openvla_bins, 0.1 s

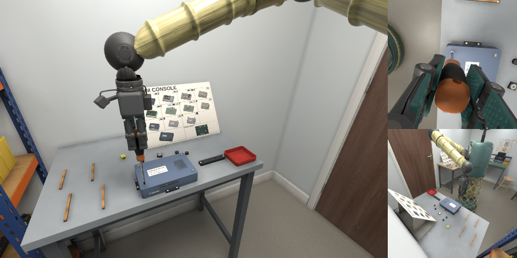R -161 31 511, -2 89 45, -22 -44 87, 31. Base. Camera 472, 1 -90 -44

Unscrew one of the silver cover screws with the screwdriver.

128 128 128 127 93 112 49 128 128 128
